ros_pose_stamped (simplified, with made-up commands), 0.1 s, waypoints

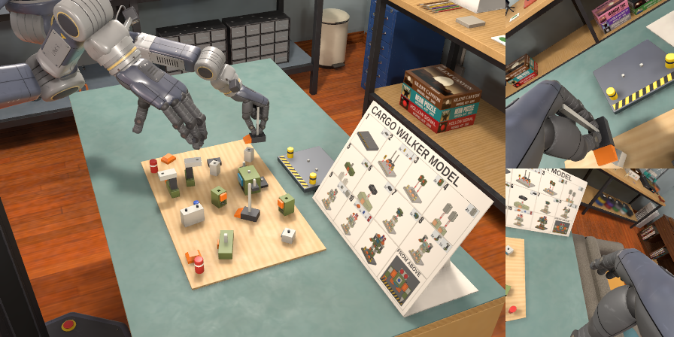R 483 -61 411, 0 0 -100, 100 0 0, 96, tips 15 -12 123, 21 106 124, 4 106 125, -13 107 122, -28 104 102. L 511 467 101, 10 -14 -99, -80 -60 0, 0, tips 15 -38 124, 17 -54 125, 6 -44 63, -10 -41 57, -21 -41 52. Base. Camera 828 -809 914, -20 78 -59, 97 25 -1
right_pose: {position: {x: 0.4834, y: -0.0612, z: 0.4106}, orientation: {x: 0.707, y: 0.707, z: -0.002, w: 0.000}}
right_gripper: {position: 0.0960}
right_thumb: {thumb_x: 0.0149, thumb_y: -0.0120, thumb_z: 0.1231}
right_index: {index_x: 0.0211, index_y: 0.1056, index_z: 0.1242}
right_middle: {middle_x: 0.0039, middle_y: 0.1063, middle_z: 0.1253}
right_ring: {ring_x: -0.0126, ring_y: 0.1067, ring_z: 0.1216}
right_little: {little_x: -0.0281, little_y: 0.1044, little_z: 0.1022}
left_pose: {position: {x: 0.5108, y: 0.4667, z: 0.1008}, orientation: {x: 0.891, y: -0.446, z: 0.076, w: 0.040}}
left_gripper: {position: 0.0000}
left_thumb: {thumb_x: 0.0149, thumb_y: -0.0377, thumb_z: 0.1238}
left_index: {index_x: 0.0169, index_y: -0.0537, index_z: 0.1254}
left_middle: {middle_x: 0.0064, middle_y: -0.0439, middle_z: 0.0634}
left_ring: {ring_x: -0.0101, ring_y: -0.0409, ring_z: 0.0570}
left_little: {little_x: -0.0215, little_y: -0.0410, little_z: 0.0516}
base: {forward: 0.0000, left: 0.0000, turn_left: 0.000}

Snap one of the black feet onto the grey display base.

right_pose: {position: {x: 0.4828, y: -0.0612, z: 0.4102}, orientation: {x: 0.707, y: 0.707, z: -0.001, w: 0.000}}
left_pose: {position: {x: 0.5642, y: 0.4596, z: 0.1008}, orientation: {x: 0.890, y: -0.448, z: 0.077, w: 0.037}}
left_thumb: {thumb_x: 0.0166, thumb_y: -0.0475, thumb_z: 0.1202}
left_index: {index_x: 0.0180, index_y: -0.0439, index_z: 0.1214}
left_middle: {middle_x: 0.0064, middle_y: -0.0449, middle_z: 0.0627}
left_ring: {ring_x: -0.0100, ring_y: -0.0418, ring_z: 0.0561}
left_little: {little_x: -0.0211, little_y: -0.0410, little_z: 0.0513}
base: {forward: -0.0002, left: 0.0000, turn_left: 0.000}
